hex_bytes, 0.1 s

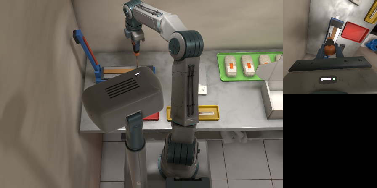R -65 1213 1044, -2 100 0, 39 0 -92, 31. Base. Camera 2315, -3 84 54, 100 3 0

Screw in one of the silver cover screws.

8027FD80080F803AD1CDB800800800
